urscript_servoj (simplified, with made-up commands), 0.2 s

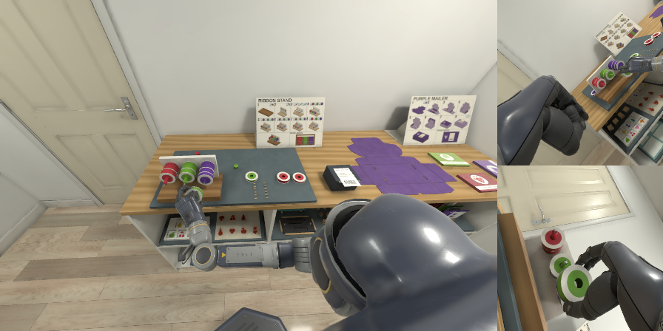R joints 37 23 -96 91 -78 -67 54, 546 -79 120, 80 -51 -33, 57 45 69, 56, tips 16 9 124, 24 80 126, 6 80 126, -10 43 56, -22 42 51. L joints 69 66 -28 87 104 -103 -38, 438 345 348, 24 -35 -91, -52 74 -42, 0, tips 21 -44 80, 18 -47 124, 6 -44 74, -10 -40 66, -22 -39 60. Torso joints 585. Base. Head -33 42. Camera 103 -43 633, 62 -40 -67, -54 -84 0
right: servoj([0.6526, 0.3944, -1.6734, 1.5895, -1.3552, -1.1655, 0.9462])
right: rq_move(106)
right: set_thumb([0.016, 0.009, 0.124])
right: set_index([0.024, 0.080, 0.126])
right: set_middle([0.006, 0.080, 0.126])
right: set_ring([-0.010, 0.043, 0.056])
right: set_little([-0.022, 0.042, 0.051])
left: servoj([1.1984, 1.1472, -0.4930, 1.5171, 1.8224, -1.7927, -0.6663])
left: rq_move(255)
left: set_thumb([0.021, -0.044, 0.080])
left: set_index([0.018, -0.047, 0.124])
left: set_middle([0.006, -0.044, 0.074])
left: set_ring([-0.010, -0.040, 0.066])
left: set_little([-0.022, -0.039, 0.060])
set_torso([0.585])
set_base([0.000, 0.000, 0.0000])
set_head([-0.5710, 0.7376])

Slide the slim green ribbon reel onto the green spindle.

right: servoj([0.5012, 0.4545, -1.6198, 1.4309, -1.4839, -1.2132, 1.0535])
right: rq_move(146)
right: set_thumb([0.016, 0.031, 0.122])
right: set_index([0.023, 0.069, 0.124])
right: set_middle([0.006, 0.068, 0.123])
right: set_ring([-0.010, 0.044, 0.055])
left: set_thumb([0.021, -0.044, 0.081])
left: set_index([0.017, -0.048, 0.124])
left: set_middle([0.006, -0.043, 0.074])
set_base([0.000, 0.000, 0.0001])
